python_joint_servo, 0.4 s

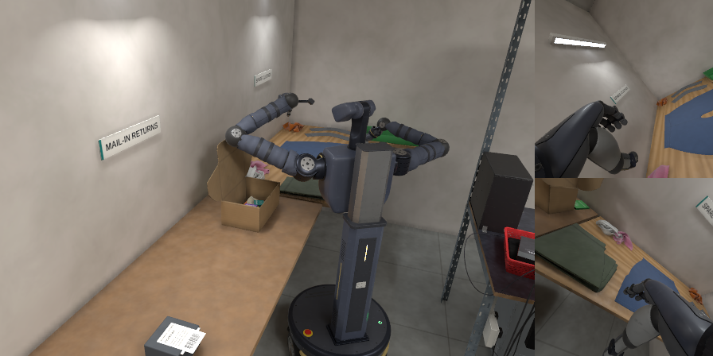R joints 93 70 -79 114 103 -64 -10, 479 -232 973, 1 1 -100, 58 81 2, 96, tips 15 -11 124, 21 103 125, 4 104 125, -13 105 122, -28 102 104. L joints 138 64 -86 127 73 -74 61, 466 205 1252, 61 -9 -79, -78 11 -61, 50, tips 15 -14 125, 21 -79 126, 4 -80 125, -12 -80 122, -27 -82 109. Torso joints 590. Base. Camera -1434 724 1742, 89 -20 -41, -20 -98 3
right.servo_j([1.619, 1.222, -1.382, 1.995, 1.794, -1.121, -0.177])
right.gripper.move(0.096)
right.move_thumb(0.015, -0.011, 0.124)
right.move_index(0.021, 0.103, 0.125)
right.move_middle(0.004, 0.104, 0.125)
right.move_ring(-0.013, 0.105, 0.122)
right.move_little(-0.028, 0.102, 0.104)
left.servo_j([2.417, 1.123, -1.505, 2.215, 1.267, -1.293, 1.062])
left.gripper.move(0.050)
left.move_thumb(0.015, -0.014, 0.125)
left.move_index(0.021, -0.079, 0.126)
left.move_middle(0.004, -0.080, 0.125)
left.move_ring(-0.012, -0.080, 0.122)
left.move_little(-0.027, -0.082, 0.109)
torso.move(0.590)
base.move(0.000, 0.000, 0.000)

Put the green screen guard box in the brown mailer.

right.servo_j([1.619, 1.220, -1.383, 1.992, 1.794, -1.121, -0.178])
right.move_middle(0.004, 0.105, 0.125)
right.move_little(-0.028, 0.103, 0.103)
left.servo_j([2.415, 1.123, -1.506, 2.213, 1.265, -1.291, 1.062])
left.move_middle(0.004, -0.079, 0.125)
base.move(0.010, 0.000, 0.000)
